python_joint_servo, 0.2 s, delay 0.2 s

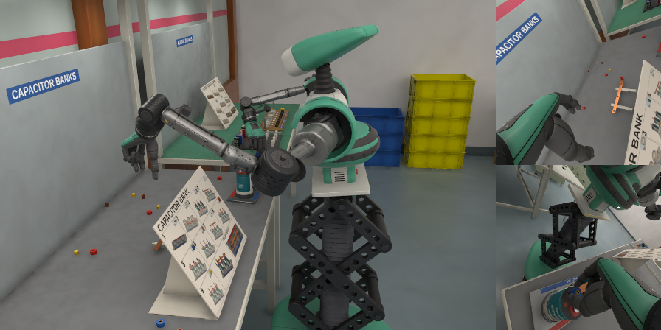R joints 103 90 -109 112 122 -88 -106, 309 -337 141, 1 1 -100, -55 83 0, 6, tips 18 32 124, 16 61 126, 6 45 70, -10 42 62, -21 41 56. L joints 73 69 -36 81 96 -89 -31, 519 418 345, 0 0 -100, -76 65 -1, 73, tips 15 -3 125, 24 -91 126, 6 -91 126, -10 -40 66, -21 -39 59. Torso joints 265. Base. Camera 58 1493 784, 15 -92 -36, -99 -15 -3
right.servo_j([1.796, 1.569, -1.895, 1.956, 2.128, -1.528, -1.844])
right.gripper.move(0.006)
right.move_thumb(0.018, 0.032, 0.124)
right.move_index(0.016, 0.061, 0.126)
right.move_middle(0.006, 0.045, 0.070)
right.move_ring(-0.010, 0.042, 0.062)
right.move_little(-0.021, 0.041, 0.056)
left.servo_j([1.281, 1.207, -0.635, 1.406, 1.684, -1.551, -0.542])
left.gripper.move(0.073)
left.move_thumb(0.015, -0.003, 0.125)
left.move_index(0.024, -0.091, 0.126)
left.move_middle(0.006, -0.091, 0.126)
left.move_ring(-0.010, -0.040, 0.066)
left.move_little(-0.021, -0.039, 0.059)
torso.move(0.265)
base.move(0.000, 0.000, 0.000)

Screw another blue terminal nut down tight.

right.servo_j([1.796, 1.569, -1.895, 1.955, 2.127, -1.527, -1.843])
right.gripper.move(0.011)
right.move_thumb(0.004, 0.029, 0.124)
right.move_index(0.026, 0.064, 0.126)
right.move_ring(-0.010, 0.041, 0.062)
left.move_little(-0.022, -0.039, 0.058)
